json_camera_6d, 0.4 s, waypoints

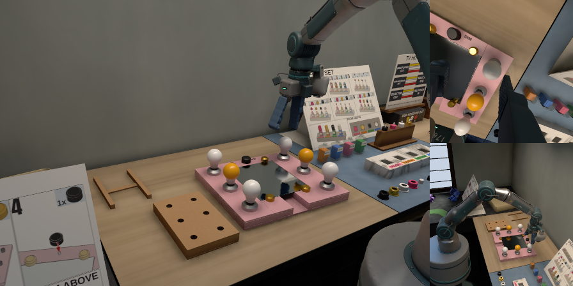R 248 -60 1108, -4 92 39, 78 -21 58, 80. Base. Camera 514, 4 -92 -39
{"arm": {"position": [0.248, -0.060, 1.108], "rotation": [-0.619, -0.332, 0.711, 0.784, -0.211, 0.584], "gripper": 0.080}, "base": [0.000, 0.000, 0.000]}

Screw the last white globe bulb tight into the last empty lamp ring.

{"arm": {"position": [0.249, -0.100, 1.092], "rotation": [-0.619, -0.334, 0.711, 0.784, -0.210, 0.584], "gripper": 0.080}, "base": [0.000, 0.000, 0.000]}
